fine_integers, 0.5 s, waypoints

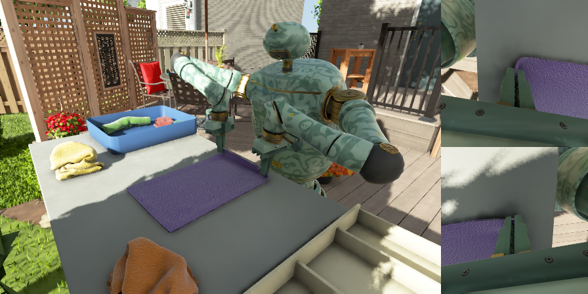R 395 -98 831, -1 6 -100, -100 -8 0, 3. L 390 128 830, -1 -16 -99, 100 -3 0, 3. Base. Camera 975 620 1232, -58 -72 -39, -78 62 1
39510,-9792,83136,-22819,20973,787,291,38998,12819,82982,21785,21052,-1772,295,0,0,0

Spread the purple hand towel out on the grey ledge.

41383,-9673,84820,-24287,22095,2596,169,40740,12783,84877,22858,23288,-2847,54,-2,-12,-1
